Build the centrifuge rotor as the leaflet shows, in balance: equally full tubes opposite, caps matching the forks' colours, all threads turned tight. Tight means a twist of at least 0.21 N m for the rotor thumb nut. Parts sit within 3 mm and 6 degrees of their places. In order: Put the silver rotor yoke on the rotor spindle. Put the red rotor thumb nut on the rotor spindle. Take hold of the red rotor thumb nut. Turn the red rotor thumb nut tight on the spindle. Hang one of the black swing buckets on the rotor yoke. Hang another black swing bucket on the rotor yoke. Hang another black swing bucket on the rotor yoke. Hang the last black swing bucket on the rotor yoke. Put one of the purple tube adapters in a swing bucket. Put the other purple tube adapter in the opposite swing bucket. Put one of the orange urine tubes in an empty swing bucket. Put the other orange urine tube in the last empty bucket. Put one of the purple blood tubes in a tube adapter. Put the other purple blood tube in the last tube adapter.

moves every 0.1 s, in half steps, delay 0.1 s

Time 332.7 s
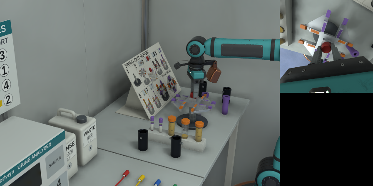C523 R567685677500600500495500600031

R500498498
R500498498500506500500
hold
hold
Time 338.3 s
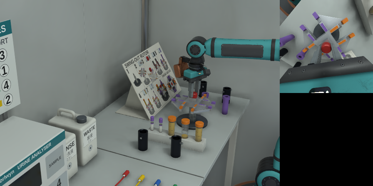C523 R567685677500600500422500438032

hold
hold
hold
R501498498500502500510
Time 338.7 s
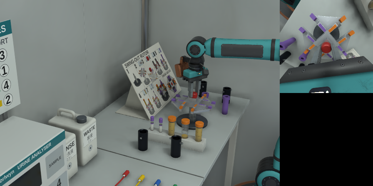C523 R567685677500600501419500442031

hold
hold
hold
R501494498
R501484498
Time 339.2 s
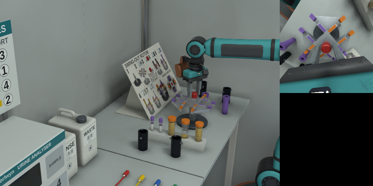C523 R567685677500600501418500443041

R503470500
R503458500500502500500
R506452512502506501500
R512450532502512501500
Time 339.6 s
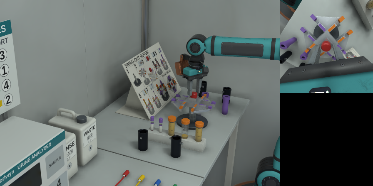C523 R567682677500600501418500443041

R519458564503520502521
R529468598505526503500
R537486622507532504500
R544502638510534503500
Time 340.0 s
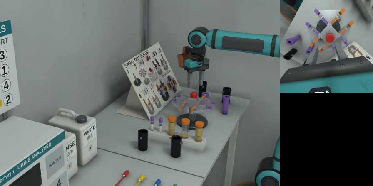C523 R569675685499600502413500450062

R545518640510536503500
R546530641510538502500
R544540638510538502500
R545546637510538501500
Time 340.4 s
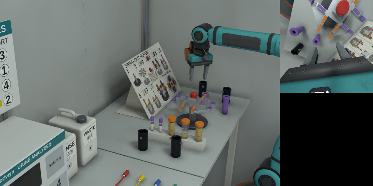C523 R576676706497600506405499468062

R546552635510536501500
R546558633510536500500
R543556629512536500500
R540552622510534499500
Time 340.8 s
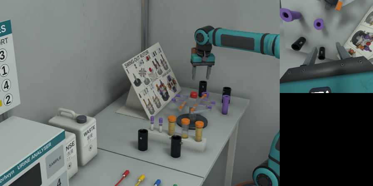C523 R582684728498599511401499488062

R535542607510530499500
R530534591508526498500
R523522570508520500500
R517514549506514500500
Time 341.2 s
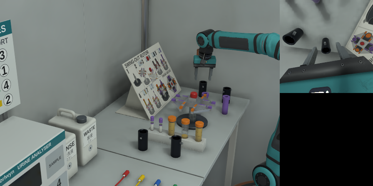C523 R588692746501599515400500506062

R511506529
R505502514
hold
hold
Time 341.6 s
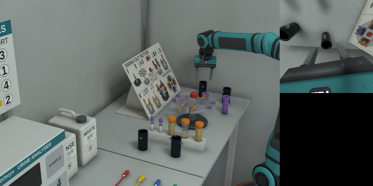C523 R590694752502598517401500512062

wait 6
R500498498
hold
hold
R500506500500502500500
R502518502
R502532504500504500500
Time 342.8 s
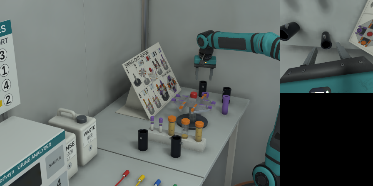C523 R590694753502598518401500512062

R503540506500502500500
R503538506
R503534504500500500495
R502524502
